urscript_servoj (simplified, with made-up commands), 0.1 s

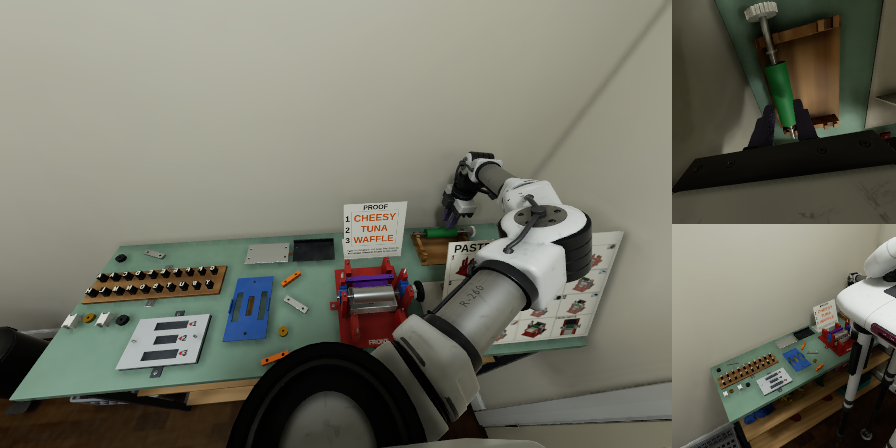R joints 64 103 -121 57 -61 73 75, 749 -431 100, 0 -1 -100, -100 1 0, 27. Torso joints 666. Base. Camera 249 -6 657, 68 -5 -73, -8 -100 0
servoj([1.1248, 1.8050, -2.1098, 0.9973, -1.0679, 1.2688, 1.3154])
rq_move(193)
set_torso([0.666])
set_base([0.000, 0.000, 0.0000])

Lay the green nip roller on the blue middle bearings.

servoj([1.1210, 1.7785, -2.1211, 0.9908, -1.0797, 1.2456, 1.3149])
rq_move(128)
